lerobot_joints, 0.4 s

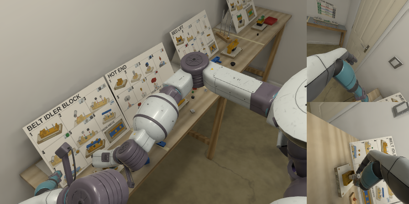R joints 116 26 -103 109 34 -89 58, 749 -24 82, 22 -53 -82, 93 36 2, 6, tips 22 41 153, 23 78 155, 9 56 79. L joints 78 51 -11 129 41 -110 116, 697 343 424, 66 -44 -61, -42 -89 19, 119, tips 21 13 152, 30 -130 154, 6 -130 154. Torso joints 423. Base. Camera 294 543 1017, 31 -69 -65, -91 -41 0
{"right_j1.pos": 116.2, "right_j2.pos": 25.7, "right_j3.pos": -103.5, "right_j4.pos": 109.2, "right_j5.pos": 34.1, "right_j6.pos": -89.4, "right_j7.pos": 57.9, "right_grip.pos": 5, "right_thumb_x.pos": 21.8, "right_thumb_y.pos": 40.9, "right_thumb_z.pos": 152.7, "right_index_x.pos": 23.3, "right_index_y.pos": 78.2, "right_index_z.pos": 154.9, "right_middle_x.pos": 9.0, "right_middle_y.pos": 56.1, "right_middle_z.pos": 79.1, "left_j1.pos": 77.5, "left_j2.pos": 50.5, "left_j3.pos": -11.1, "left_j4.pos": 128.7, "left_j5.pos": 41.2, "left_j6.pos": -110.1, "left_j7.pos": 116.3, "left_grip.pos": 100, "left_thumb_x.pos": 21.4, "left_thumb_y.pos": 13.5, "left_thumb_z.pos": 151.9, "left_index_x.pos": 29.9, "left_index_y.pos": -129.6, "left_index_z.pos": 153.6, "left_middle_x.pos": 5.8, "left_middle_y.pos": -130.1, "left_middle_z.pos": 154.5, "t1.pos": 422.6, "forward.pos": 0.0, "left.pos": 0.0, "turn_left.pos": 0.0}

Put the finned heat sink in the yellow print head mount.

{"right_j1.pos": 115.8, "right_j2.pos": 25.9, "right_j3.pos": -103.6, "right_j4.pos": 108.8, "right_j5.pos": 33.4, "right_j6.pos": -89.2, "right_j7.pos": 58.3, "right_grip.pos": 0, "right_thumb_x.pos": 22.3, "right_thumb_y.pos": 46.5, "right_thumb_z.pos": 151.2, "right_index_x.pos": 24.6, "right_index_y.pos": 72.5, "right_index_z.pos": 153.7, "right_middle_x.pos": 9.0, "right_middle_y.pos": 56.2, "right_middle_z.pos": 79.3, "left_j1.pos": 77.5, "left_j2.pos": 50.5, "left_j3.pos": -11.1, "left_j4.pos": 128.7, "left_j5.pos": 41.2, "left_j6.pos": -110.1, "left_j7.pos": 116.3, "left_grip.pos": 100, "left_thumb_x.pos": 21.3, "left_thumb_y.pos": 13.5, "left_thumb_z.pos": 151.9, "left_index_x.pos": 29.9, "left_index_y.pos": -129.6, "left_index_z.pos": 153.6, "left_middle_x.pos": 5.8, "left_middle_y.pos": -130.1, "left_middle_z.pos": 154.5, "t1.pos": 422.5, "forward.pos": 0.0, "left.pos": -0.1, "turn_left.pos": 0.0}
